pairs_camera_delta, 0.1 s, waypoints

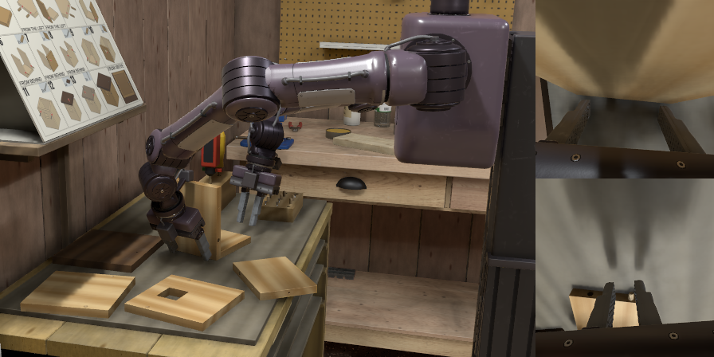R -50 97 1736, -23 97 6, 91 23 -34, 22. L -171 156 1586, 24 73 64, 86 15 -49, 80. Base. Camera 595, 2 -97 -26

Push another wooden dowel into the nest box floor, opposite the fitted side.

R: position x=-2 y=-28 z=+22 rotation rx=+14.2 ry=-18.5 rz=+4.7 | L: position x=+0 y=+0 z=+1 rotation rx=-0.4 ry=-0.3 rz=-0.2 | base forward=+0 left=+0 turn_left=+0.0
